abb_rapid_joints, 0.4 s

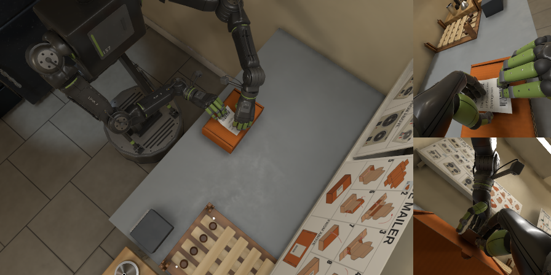R joints 39 -2 -88 78 -60 -78 96, 509 130 902, 86 5 -50, 50 9 86, 0, tips 15 42 124, 21 53 125, 4 53 124, -12 51 120, -27 51 109. L joints 73 36 -82 72 93 -58 -26, 565 153 891, -11 7 -99, -53 84 12, 36, tips 15 -19 125, 21 -69 124, 4 -70 123, -12 -74 121, -27 -78 109. Torso joints 449. Base. Camera 744 -291 1982, -19 26 -95, 75 66 3
T_ROB_R: MoveAbsJ [38.7,-1.7,-88.1,77.9,-59.6,-77.6,95.9], vmax, fine, tool0;
T_ROB_R: g_MoveTo 0.0;
T_ROB_R: Set_thumb [15.0,41.7,123.8];
T_ROB_R: Set_index [20.9,52.5,124.9];
T_ROB_R: Set_middle [4.3,52.5,124.4];
T_ROB_R: Set_ring [-11.8,50.6,120.5];
T_ROB_R: Set_little [-27.3,51.0,109.0];
T_ROB_L: MoveAbsJ [73.1,35.7,-82.1,71.9,93.1,-57.6,-25.6], vmax, fine, tool0;
T_ROB_L: g_MoveTo 35.8;
T_ROB_L: Set_thumb [15.1,-18.7,124.5];
T_ROB_L: Set_index [21.0,-68.7,123.7];
T_ROB_L: Set_middle [4.5,-70.2,123.3];
T_ROB_L: Set_ring [-12.1,-74.4,120.8];
T_ROB_L: Set_little [-27.2,-78.2,109.5];
Set_torso [449.0];
Set_base [0.0,0.0,0.0];

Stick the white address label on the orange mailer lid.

T_ROB_R: MoveAbsJ [38.8,-1.6,-88.1,78.5,-59.6,-77.4,96.1], vmax, fine, tool0;
T_ROB_R: g_MoveTo 0.5;
T_ROB_R: Set_thumb [15.2,54.6,118.7];
T_ROB_R: Set_index [20.2,43.2,121.1];
T_ROB_R: Set_middle [4.0,48.6,122.6];
T_ROB_R: Set_ring [-12.5,50.1,120.4];
T_ROB_R: Set_little [-27.3,50.9,109.0];
T_ROB_L: MoveAbsJ [72.2,34.9,-83.1,70.4,92.3,-57.5,-26.0], vmax, fine, tool0;
T_ROB_L: g_MoveTo 52.8;
T_ROB_L: Set_thumb [14.4,-18.3,124.5];
T_ROB_L: Set_index [20.6,-89.2,126.5];
T_ROB_L: Set_middle [3.4,-83.5,127.4];
T_ROB_L: Set_ring [-13.2,-77.8,121.9];
T_ROB_L: Set_little [-27.3,-78.1,109.5];
Set_base [0.1,0.1,0.0];
